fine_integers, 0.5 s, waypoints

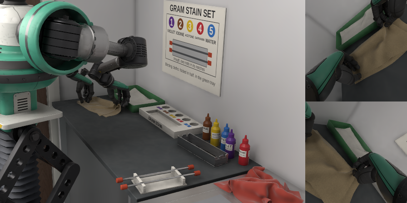R 521 121 878, 14 -2 -99, 99 10 14, 0, tips 18 49 120, 24 60 125, 4 53 124, -12 52 122, -27 54 109. L 481 305 867, -5 0 -100, -98 21 4, 12, tips 15 -33 125, 21 -60 126, 4 -61 125, -13 -61 122, -28 -63 109. Base. Camera -574 -1107 1422, 70 65 -31, 69 -73 1
52146,12059,87800,20306,22382,1195,0,1821,4885,11987,2391,5982,12549,425,5346,12357,-1244,5232,12201,-2717,5414,10940,48137,30488,86673,19599,-24132,-492,1199,1470,-3341,12463,2116,-6028,12583,399,-6052,12520,-1260,-6105,12198,-2780,-6335,10934,0,0,0

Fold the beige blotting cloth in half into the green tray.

52143,12064,87797,20306,22381,1195,0,1957,6943,10812,2013,4065,11723,436,4819,12069,-1246,5271,12203,-2707,5412,10941,46868,30253,86556,20109,-23651,-454,1195,1439,-3304,12417,2119,-5989,12551,403,-5981,12550,-1262,-6098,12201,-2777,-6418,10936,9,11,2
